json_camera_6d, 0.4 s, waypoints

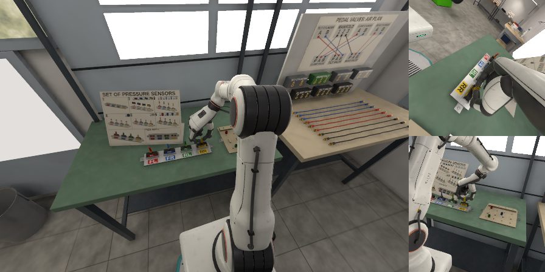R -16 28 798, 0 72 70, -90 30 -31, 0, tips 25 51 154, 27 81 156, 9 62 99, -14 57 89, -30 56 80. Base. Camera 1492, 0 -72 -70
{"arm": {"position": [-0.016, 0.028, 0.798], "rotation": [0.428, 0.628, -0.650, -0.904, 0.300, -0.306], "gripper": 0.000, "thumb": [0.025, 0.051, 0.154], "index": [0.027, 0.081, 0.156], "middle": [0.009, 0.062, 0.099], "ring": [-0.014, 0.057, 0.089], "little": [-0.030, 0.056, 0.080]}, "base": [0.000, 0.000, 0.000]}

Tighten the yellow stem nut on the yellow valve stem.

{"arm": {"position": [-0.015, 0.028, 0.799], "rotation": [-0.160, 0.687, -0.708, -0.987, -0.114, 0.113], "gripper": 0.000, "thumb": [0.026, 0.060, 0.150], "index": [0.027, 0.071, 0.151], "middle": [0.009, 0.062, 0.092], "ring": [-0.014, 0.058, 0.082], "little": [-0.030, 0.058, 0.075]}, "base": [0.000, 0.000, 0.000]}
